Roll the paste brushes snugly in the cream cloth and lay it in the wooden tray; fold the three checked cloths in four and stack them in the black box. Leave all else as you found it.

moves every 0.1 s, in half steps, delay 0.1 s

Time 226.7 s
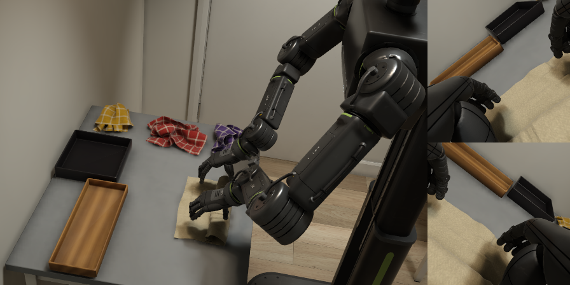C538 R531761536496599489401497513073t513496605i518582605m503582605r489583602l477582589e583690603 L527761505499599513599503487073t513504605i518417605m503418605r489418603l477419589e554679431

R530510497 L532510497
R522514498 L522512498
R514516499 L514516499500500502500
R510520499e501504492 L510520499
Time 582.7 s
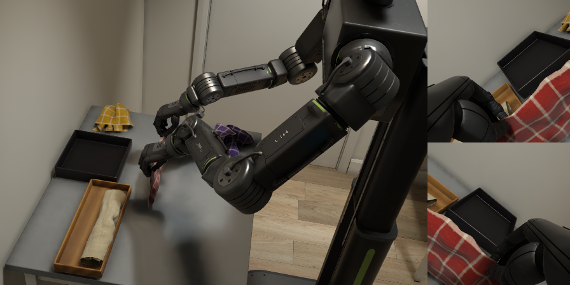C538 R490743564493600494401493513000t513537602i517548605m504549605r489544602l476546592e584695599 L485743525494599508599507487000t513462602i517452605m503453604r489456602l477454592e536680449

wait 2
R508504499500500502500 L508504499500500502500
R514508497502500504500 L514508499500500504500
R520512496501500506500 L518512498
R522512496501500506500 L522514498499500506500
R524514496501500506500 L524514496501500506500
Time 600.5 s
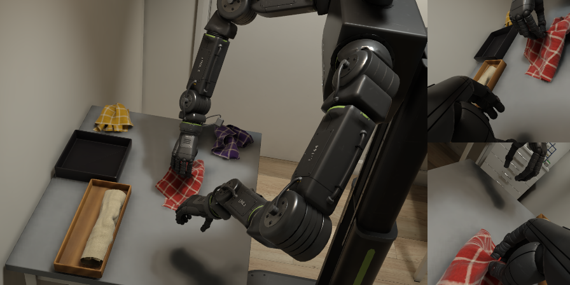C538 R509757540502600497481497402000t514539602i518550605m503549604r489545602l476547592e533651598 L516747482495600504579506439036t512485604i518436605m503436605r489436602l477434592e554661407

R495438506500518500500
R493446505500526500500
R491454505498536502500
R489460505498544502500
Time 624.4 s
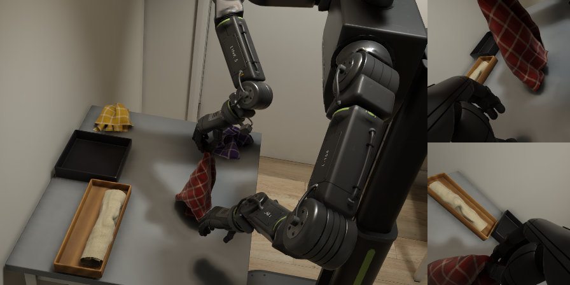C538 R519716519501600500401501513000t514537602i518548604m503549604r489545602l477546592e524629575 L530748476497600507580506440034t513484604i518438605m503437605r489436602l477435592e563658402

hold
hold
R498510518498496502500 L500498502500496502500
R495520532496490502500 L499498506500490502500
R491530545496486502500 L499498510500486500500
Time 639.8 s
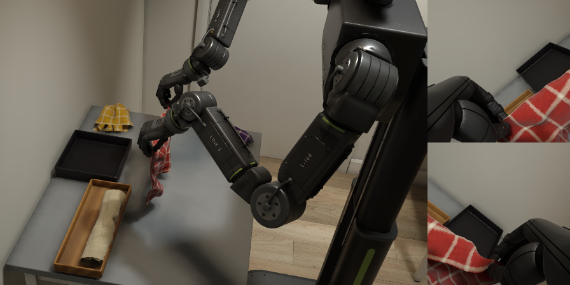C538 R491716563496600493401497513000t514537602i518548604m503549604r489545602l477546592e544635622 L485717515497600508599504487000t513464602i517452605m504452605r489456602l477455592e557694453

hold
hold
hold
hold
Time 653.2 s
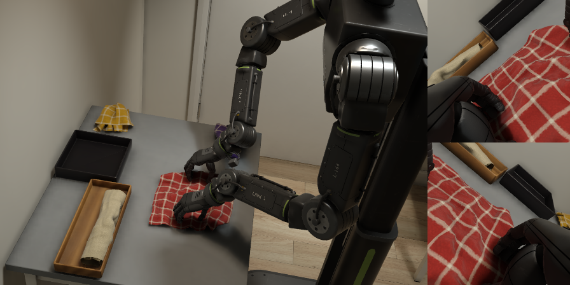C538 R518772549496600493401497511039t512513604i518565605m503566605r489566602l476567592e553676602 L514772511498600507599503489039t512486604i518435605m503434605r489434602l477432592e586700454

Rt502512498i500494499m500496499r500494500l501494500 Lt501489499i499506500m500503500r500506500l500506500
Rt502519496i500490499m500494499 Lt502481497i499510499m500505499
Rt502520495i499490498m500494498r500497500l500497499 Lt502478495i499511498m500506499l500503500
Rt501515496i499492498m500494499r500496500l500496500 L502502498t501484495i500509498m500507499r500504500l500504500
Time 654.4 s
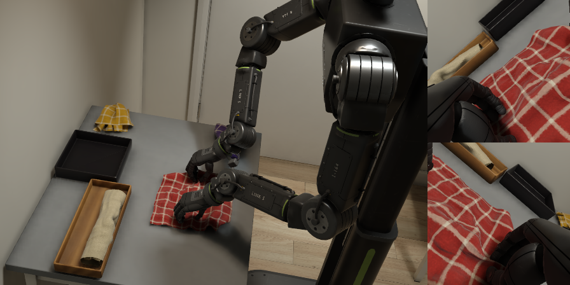C538 R518772549496600493401497511007t514533602i517552604m503554604r489552602l477553592e553676602 L513772512498600507599503489028t513481604i518440605m503440606r489439602l477437592e586700454

Rt499497501i500501500r500498500
Rm500500501l500499500
R502502500t500496502i500502501r500499500l500499500 L504504498
Rt500497501m500501501 L506504497t500501500i500501500m500501500r500502500
R504504500t500497501i500501501m500502501r500501500l500501500 L508504497t500498500r500505500l500505500
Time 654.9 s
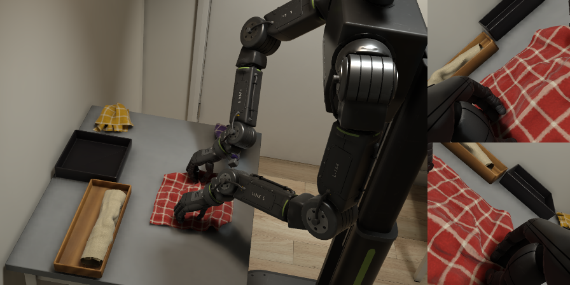C538 R518772549496600493401497511010t513530603i517553605m503552604r489549602l477551592e553676602 L513772512498600507599503489031t513484604i518440605m503439606r489439602l477437592e586700454

Rt500494501i501503500m500504501r500505500l500505500 Lt501489498i499505499m500504499r500506500l500507500
Rt500491501i501504500m500505501r500508500l500507500 Lt501482496i499509498m500506498
Rt499491501i500504500m500505501r500508500l500507500 L502504498t501480494i499510497m500506498r500503500
Rt499490501m500505501l500505500 Lt501488496i500507498m500505499r500503500l500503500
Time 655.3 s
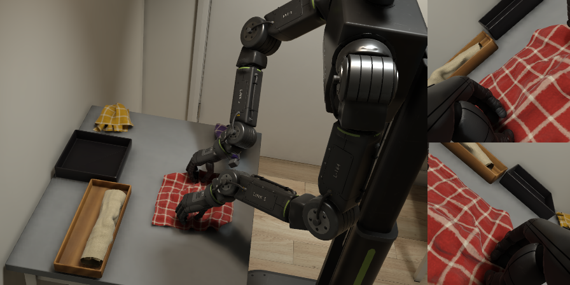C538 R518772549496600493401497511015t513527603i518556605m503555604r489555602l477556592e553677602 L514772511498600507599503489012t514471602i517447604m503444604r489445602l477444592e586700454

Rt499491501m500505501r500502500 L500502500t500498500i500502500m500503500r500503500l500503500
Rt499491501 L502504500t499506503i500499501m500501501r500503500l500504500
Rt499491501m500504501 Lt499507503i500498501r500503500
Lt499506502i500498501r500503500l500503500
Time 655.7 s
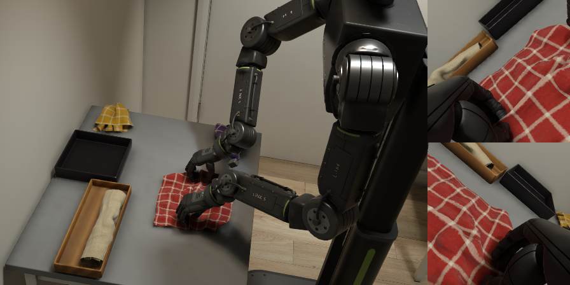C538 R518772549496600493401497511023t513522604i517558605m503558605r489558602l477560592e553676602 L514772511498600507599503489005t513467601i517450603m504448603r489449602l477448592e586700454

Rm500503501 Lt500505502
Rt500502500i500498499m500500501r500495500l500495500 Lt500505502i500498501m500499502
R502504500t501510499i500495499m500498500 L502506500
Rt501516496i500492498m500496499 Lr500501500
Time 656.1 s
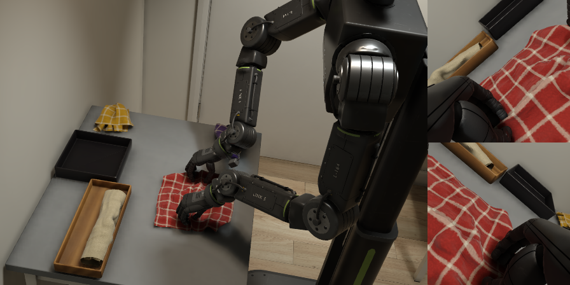C538 R518772549496600493401497511024t513521604i517556605m503559605r489556602l477557592e553676602 L514772511498600507599503489009t513470603i517448604m504448604r489451602l477450592e586700454

Rt501517495i500492498m500495499r500498500 L502506500m500499501l500501500
Rt501513496i500493498m500495499r500498500l500498500 Lt500505501r500499500l500499500
Rt501506498m500496500r500497500l500497500 L504504498i501498500m500497501r500496500l499496500
R502504498t500501500i500498500r500497500l500497500 Lt500506502i501497501m500496502r500493500l500493500
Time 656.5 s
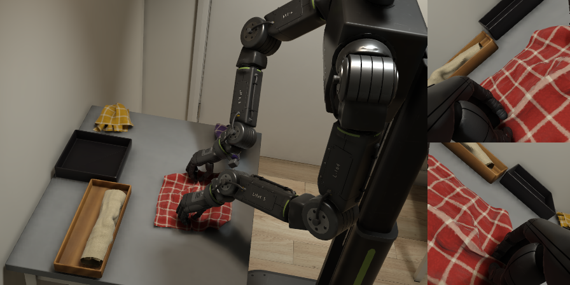C538 R518772549496600493401497511001t514537600i517549603m503553603r489552602l477554592e553677602 L514772511498600507599503489010t513471603i517448605m504449604r489451602l477450592e586700454

Rt500497502i500499501m500499501r500497500l500497500 Lr500494500
Rt499495502i500500501m500500501 Lt499507502i500498501m500496502l500496499
Rt499495502r500498500l500498500 Lt499507501i500498500m500495501
Rt499495502r500498500l500498500 Lt499508501
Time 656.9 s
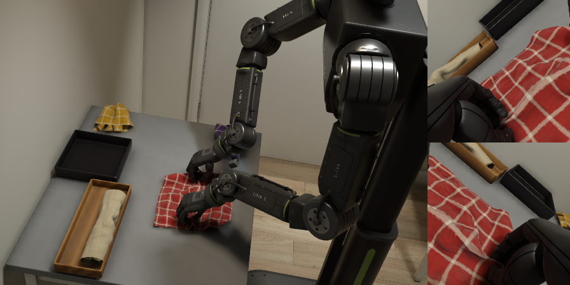C538 R518772549496600493401497511003t514535602i517549604m503551603r489549602l477551592e553677602 L514772511498600507599503489013t513472604i518445606m504447605r489445602l477443592e586700454

Lt499504501i500502500m500499501r500502500l500501500
R502504500500500498500t500496502i500501501r500500501 L502504500t500497500i500504499r500506500l500507500
Rt500495502i500503501m500501502r500503500l500503500 Lt501489497i499508498m500503499
Rt500494502m500502502r500505500l500505500 Lt502482494i499510497m500505499
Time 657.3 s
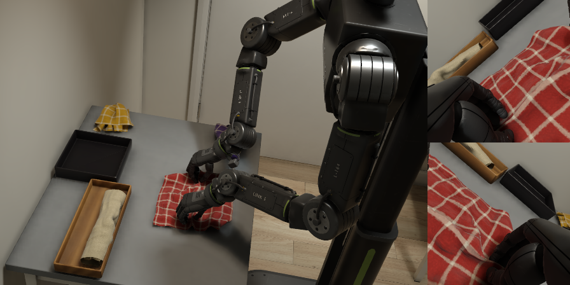C538 R518772549496600493401497511005t513532603i517549605m503551604r489548602l477549592e553677602 L514772511498600507599503489013t513472604i518447605m504446605r489448602l477447591e586700454

Rt499496502i500501501m500501502r500503500l500503500 Lt501485494r500502500
R504506500t500499501m500502501r500497500l500497500 Li500505498
Rt500506498i500496499m500500501r500495500l500495500 Lt501491497i500506498m500503500r500502500l500502500
R504504500t501510496i500493497m500498499r500495500l501495500 L502504498t501491497
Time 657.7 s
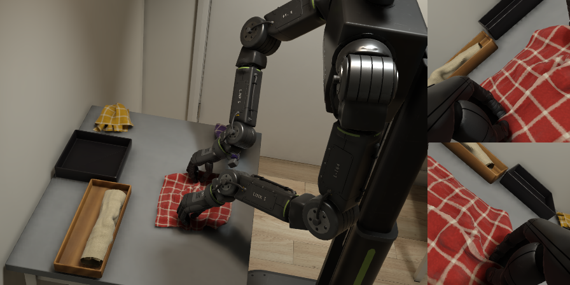C538 R518772549497600493401497511005t513532604i517550605m503551604r489549602l476551592e553676602 L514772511498600507599503489000t514463601i517452604m504450604r489451602l477449591e586700454

Rt500506498i500495498m500498500 Li500507498r500502500
Rt500502500i500498500m500500501 Lt501492497m500503500r500502500l500502500
R502504500t500503499
Rt501509496i500494498m500498500 Lt501490496i499509497m500504499
Rt502515493i499491496m500496499r500499500l500499500
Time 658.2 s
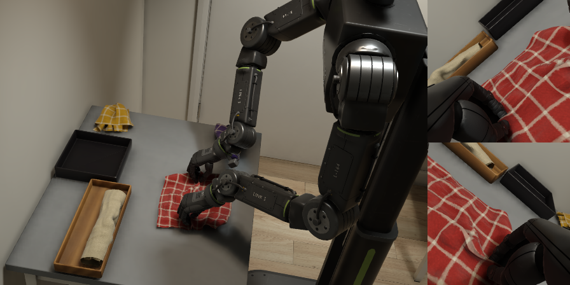C538 R518772549497600494401497511001t513535603i518548605m504550604r489546602l477547592e553677602 L514772511498600507599503489000t514462601i518451604m504451604r489454602l477452591e586700454

Lt501489495r500501500
Li500510497l500501500
hold
hold
Lm500503499r500501500l500501500
Lt501488495
hold
Li499510496
hold
Lm500503499r500501500l500501500
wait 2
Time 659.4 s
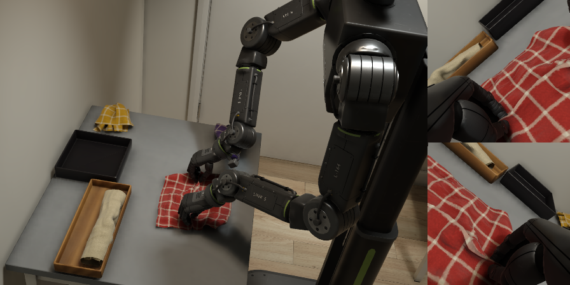C538 R518772549497600494401497511000t513536602i517548604m503548604r489545602l477546592e553677602 L514772511498600508599503489000t514462602i517452605m503454604r489457602l477455591e586700454

Li500511496
R502502500 L500502500
R504496500 L500496500
R504490500 L500490500498500498500
R502480500 L502482500
R502472500498500498500 L502472500498500498500t501488494
R502466500 L502466500
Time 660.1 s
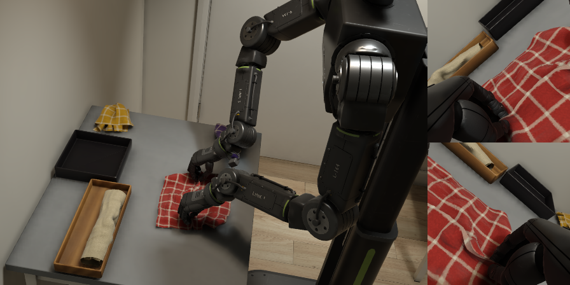C538 R518771549497600493401498512000t513536602i517548604m503548604r489545603l477546592e553676603 L514771511499600507599502489000t514462602i518452605m503454604r489457602l477455591e586700454

R502462500 L500460500
R502456500 L500456500500502498500
R500452502e488472521 L498452500
R500446502500502498500e486468521 L498448500
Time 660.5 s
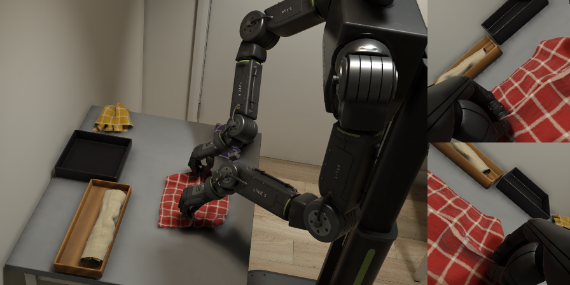C538 R518765549498600493401499512000t513536602i517548604m503548604r489545603l477546592e552673606 L514765511500600507599501489000t514462602i518452605m503454604r489457602l477455591e587700452

R502444502e486468521 L498444500
R502444502 L498442500500502498500
R499442506 L496442502
R493440505 L489440505
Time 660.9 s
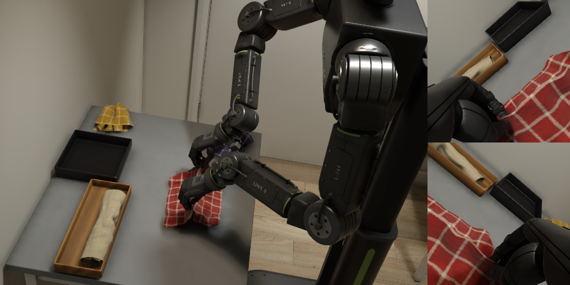C538 R518757550499600493401499513000t513536602i517548604m503548604r489545603l477546592e550668610 L513757511501600507599500488000t514462602i518452605m503454604r489457602l477455591e586700450

R485436511 L483438508
R477436514e487456525 L475434512
R470436519e487452525 L470436517
R466444521e488452523 L464442521
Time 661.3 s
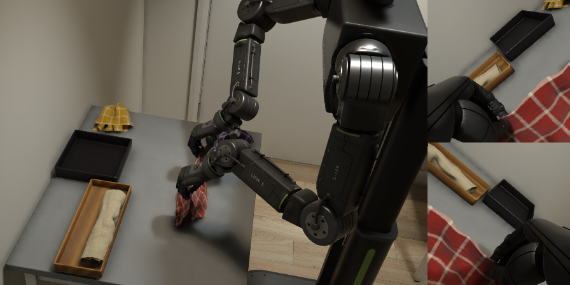C538 R517748551499600493401500512000t513536602i517548604m503548604r489545603l477546592e549663614 L511748512501600507599500487000t514462602i518452605m503454604r489457602l477455591e584699449

R461452524 L462452522
R461464526 L459464526
R461472528 L461472528
R459478532 L461480532
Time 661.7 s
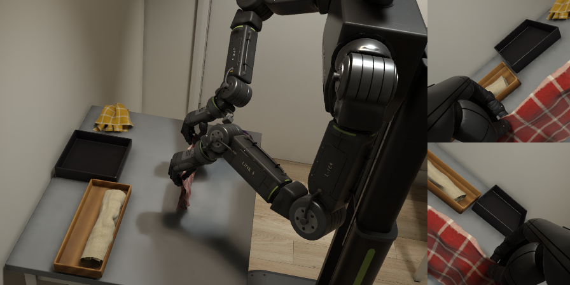C538 R510739555499600493401500512000t513536602i517548604m503548604r489545603l477546592e548656618 L505739516501600507599500487000t514462602i518452605m503454604r489457602l477455591e578700453

R458482536 L458482536e452498535
R456484540 L456486540
R455488546 L455488544
R451490547e499474512 L453490548
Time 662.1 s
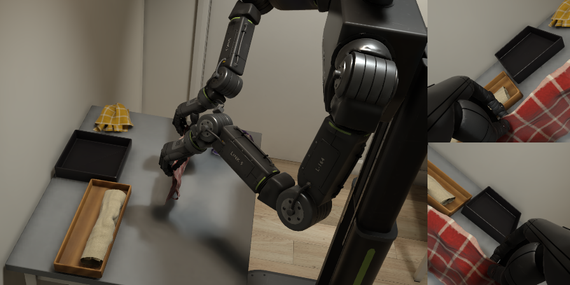C538 R504736559499600493401500512000t513536602i517548604m503548604r489545603l477546592e548652621 L499737521501600507599499487000t514462602i518452605m503454604r489457602l477455591e571699459

R457494544 L457492544
R471496529 L471494531
R486496515
hold
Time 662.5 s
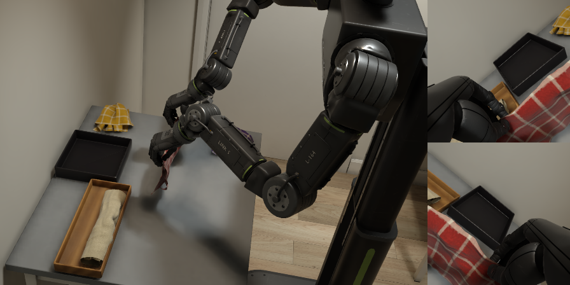C538 R496735567499600493401500512000t513536602i517548604m503548604r489545603l477546592e548648623 L491735528502600506599499487000t514462602i518452605m503454604r489457602l477455591e564698466

hold
hold
L502500498
hold
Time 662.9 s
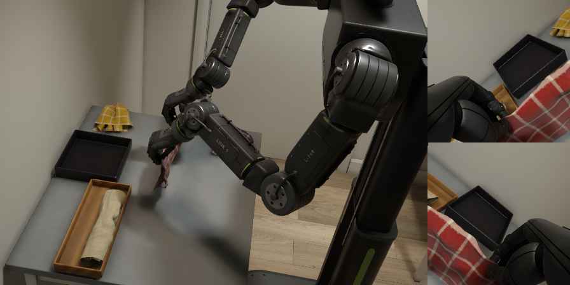C538 R496735568499600493401500512000t513536602i517548604m503548604r489545603l477546592e549648623 L490735529501600507599500487000t514462602i518452605m503454604r489457602l477455591e564698467

hold
L502500496
L502500496
hold
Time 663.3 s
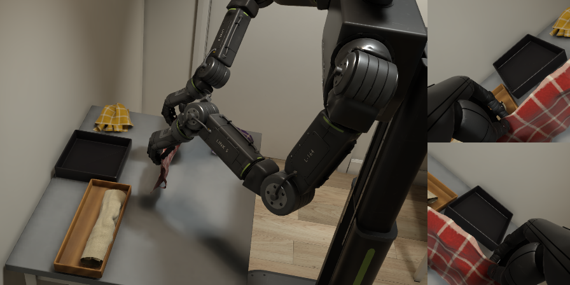C538 R496735568499600493401500512000t513536602i517548604m503548604r489545603l477546592e548648623 L490735529501600507599500487000t514462602i518452605m503454604r489457602l477455591e564698467

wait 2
L502498498
Re498502502 Le496510502
Re498508504 Le494520501
Re499512508 Le490532501
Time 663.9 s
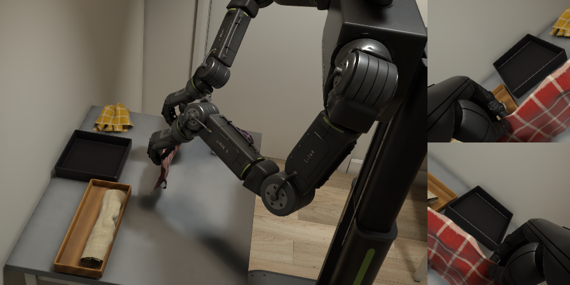C538 R496735568499600493401500512000t513536602i517548604m503548604r489545603l477546592e548648623 L490735529501600507599500487000t514462602i518452605m503454604r489457602l477455591e564698466

Re501516510 Le490538503
Re501518512 Le488544503
Re503520512 Le487546505
Re503520512 Le485546505
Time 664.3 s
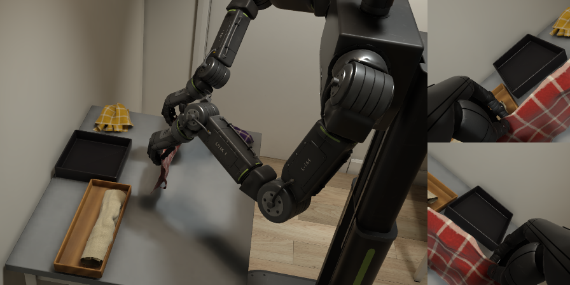C538 R496735568499600493401500513000t513536602i517548604m503548604r489545603l477546592e549650625 L490735529501600507599500487000t514462602i518452605m503454604r489457602l477455591e563704466

Re503520510 Le496546516
Re501516508 L502498500e522546544
R500500498 L502500500e536540560
Le535526552
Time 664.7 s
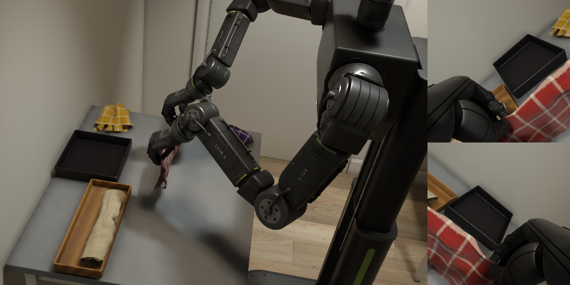C538 R496735568499600493401500513000t513536602i517548604m503548604r489545603l477546592e549653627 L490735529501600507599500487000t514462602i518452605m503454604r489457602l477455591e563711469

hold
hold
hold
hold
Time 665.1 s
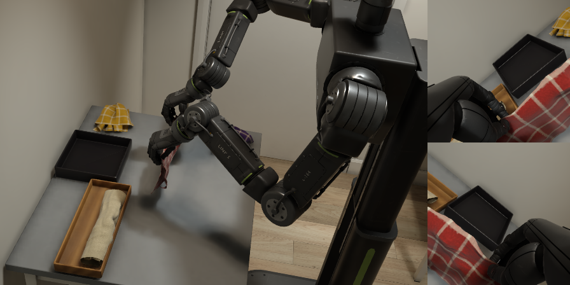C538 R495735568499600493401500512000t513536602i517548604m503548604r489545603l477546592e549654627 L490735529501600507599500487000t514462602i518452605m503454604r489457602l477455591e567715475

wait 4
R502498498
hold
hold
hold
L502498498e501500508
Le514506523
Re502506502 Le524512543
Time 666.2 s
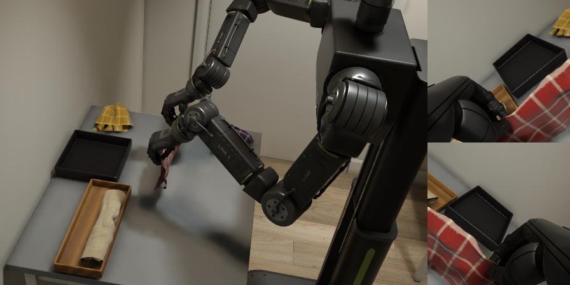C538 R495735568499600493401500512000t513536602i517548604m503548604r489545603l477546592e549654627 L490735529501600506599500487000t514462602i518452605m503454604r489457602l477455591e567715475

Le527516549
L502500498
hold
hold
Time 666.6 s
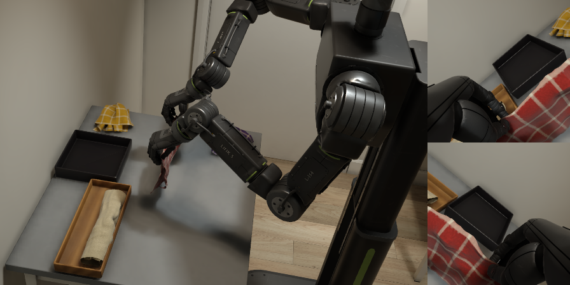C538 R495735568499600493401500512000t513536602i517548604m503548604r489545603l477546592e549655627 L490735529501600507599500487000t514462602i518452605m503454604r489457602l477455591e571717481

hold
R494500521500502500500 L492500519502504500500e476496500
R485500545500504498500 L484498545504508500500e450490493
R480500564500506498500 L476498562506510499500e429484489
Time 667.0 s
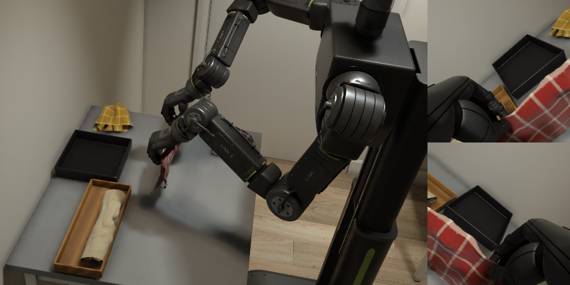C538 R495735569499600493401500513000t513536602i517548604m503548604r489545603l477546592e550655628 L490736530501600507599500486000t514462602i518452605m503454604r489457602l477455591e571717482

R477500570500506500500 L473500570508512499500e421478486
R477500574500508500500 L473500572508512499500e419474488
R479500572502508500500 L475500572510512499500e418468492
R481500574502508500500 L477500572510514499500e420464496
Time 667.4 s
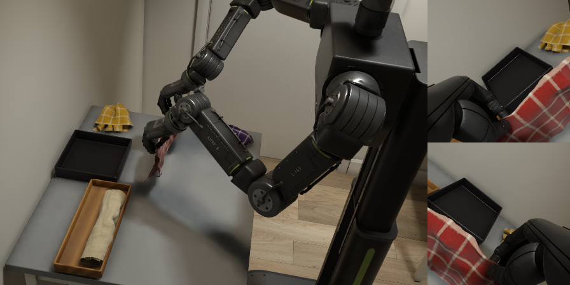C538 R491735581499600493401501517000t513536602i517548604m503548604r489545603l477546592e554653631 L485736542502599510598500480000t514462602i518452605m503454604r489457602l477455591e560714481

R483500575502506500500 L477500572510512499500e422460500
R483500575 L477500572508512499500e425456509
R482500577 L479500572508508499500e428450517
R485502575 L479500574508508497500e433446524
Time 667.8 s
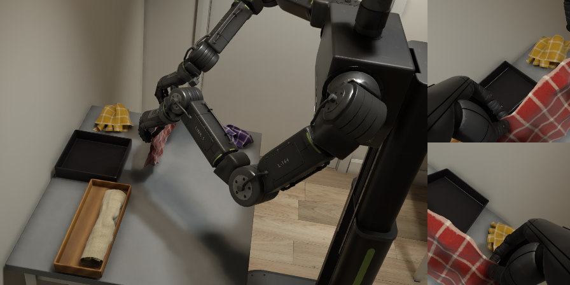C538 R488736591499600493402501519000t513536602i517548604m503548604r489545603l477546592e558652635 L482736552504599514597500474000t514462602i518452605m503454604r489457602l477455591e548708480

R485504575 L481502574508506497500e437444532
R487504575 L481504574508506499500e442440538
R486504577 L483504575506506499500e447438545
R488504577 L485504575506506499500e454434554
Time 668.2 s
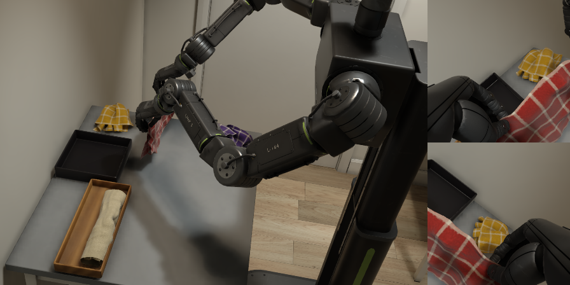C538 R485737605499600493402501520000t513536602i517548604m503548604r489545603l477546592e561650637 L478737566506598518595500470000t514462602i518452605m503454604r489457602l477455591e538700485

R488504577e511502507 L485504575506506499500e462432561
R488504577e513506507 L484504577508506499500e471428571
R491504573 L487504573508506499500e482430577
R495504554 L491502551e492446561
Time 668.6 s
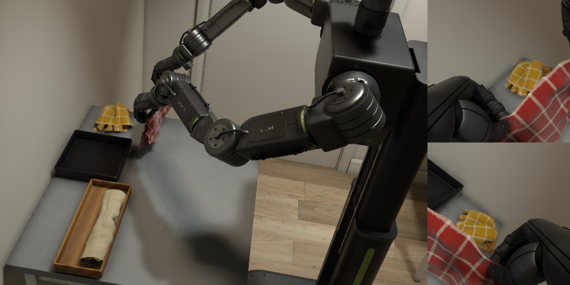C538 R483738617499600493402501519000t513536602i517548604m503548604r489545603l477546592e563650638 L475738579508598520594500467000t514462602i518452605m503454604r489457602l477455591e531690494

L495498528e498468538
R501498510
hold
hold
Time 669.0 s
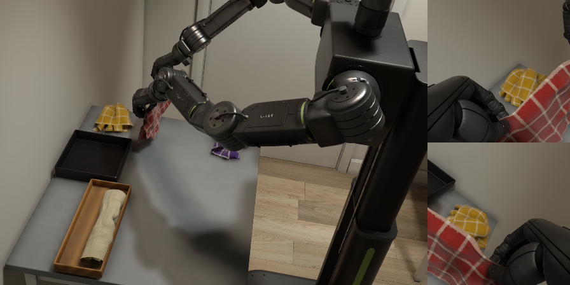C538 R482738623499600493402501519000t513536602i517548604m503548604r489545603l477546592e564650639 L474738584508597522594500466000t514462602i518452605m503454604r489457602l477455591e530683500

hold
hold
hold
R502498496
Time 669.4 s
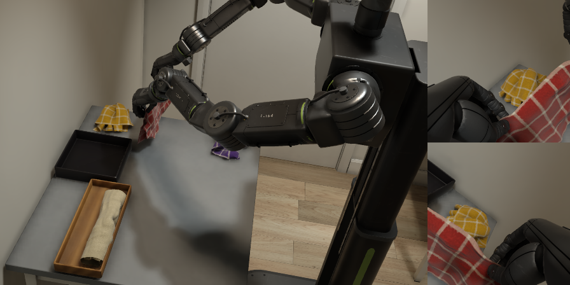C538 R482738623499600493402501520000t513536602i517548604m503548604r489545603l477546592e564650639 L474738584508597522594500466000t514462602i518452605m503454604r489457602l477455591e530683501

L502496496
hold
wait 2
R498508500 L500508500
R494518501 L496516504
